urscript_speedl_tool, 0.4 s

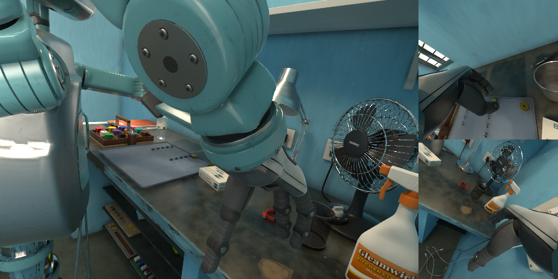R 75 171 205, 0 100 0, 86 0 50, 96, tips 15 -12 123, 21 106 124, 4 106 125. L 27 220 936, -1 100 0, -11 0 -99, 29, tips 15 -25 124, 21 -69 125, 4 -69 125. Base. Camera 376, 3 25 97, 99 -13 0

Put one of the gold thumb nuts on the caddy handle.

speedl(in_tool([0.000, 0.000, 0.000, 0.00, 0.00, 0.00]), a=5) # right
rq_move(0) # right
set_thumb([0.000, 0.000, 0.000]) # right
set_index([0.000, 0.000, 0.000]) # right
set_middle([0.000, 0.000, 0.000]) # right
speedl(in_tool([0.063, 0.038, 0.187, 0.01, 0.02, -0.22]), a=5) # left
rq_move(178) # left
set_thumb([0.000, 0.000, 0.000]) # left
set_index([0.000, 0.000, 0.000]) # left
set_middle([0.000, 0.000, 0.000]) # left
set_base([0.000, 0.000, 0.000])
